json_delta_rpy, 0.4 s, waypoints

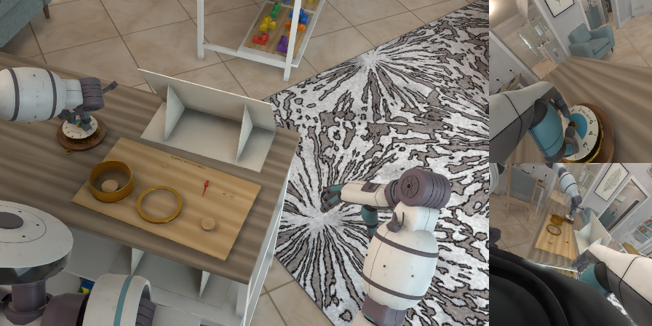R 418 -698 1083, 0 1 -100, 64 77 1, 119, tips 21 -14 152, 30 130 154, 6 130 154. L 854 124 904, 4 3 -100, -50 -86 -4, 10, tips 23 -36 134, 26 -80 135, 9 -54 93. Base. Camera -320 -405 2143, 65 -2 -76, 4 -100 6

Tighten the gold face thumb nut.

{"right": {"position": {"x": -0.1, "y": -0.3, "z": -0.3}, "rotation": {"roll": 0.1, "pitch": 0.0, "yaw": 0.0}, "thumb": {"thumb_x": -0.1, "thumb_y": 0.2, "thumb_z": 0.0}, "index": {"index_x": 0.0, "index_y": -0.1, "index_z": 0.0}, "middle": {"middle_x": 0.0, "middle_y": -0.1, "middle_z": 0.0}}, "left": {"position": {"x": -3.5, "y": -5.5, "z": -0.4}, "rotation": {"roll": 1.1, "pitch": 1.0, "yaw": 51.5}, "grip": 0.08, "thumb": {"thumb_x": 1.0, "thumb_y": -1.0, "thumb_z": -1.0}, "index": {"index_x": -0.1, "index_y": 0.1, "index_z": -0.1}, "middle": {"middle_x": 0.0, "middle_y": 0.0, "middle_z": 0.1}}, "base": {"forward": -0.1, "left": 0.0, "turn_left": 0.0}}
